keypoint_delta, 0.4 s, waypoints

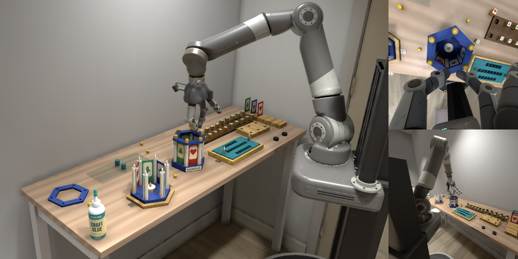R 40 605 1423, 6 99 8, 50 -11 86, 12, tips 0 -19 176, 30 122 159, 0 16 178, -30 124 157. Base. Camera 788, 2 40 91, 100 -4 0

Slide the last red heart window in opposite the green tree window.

R583504623503500494480501503t500501500i500504496m500499500r500499500 B500500500
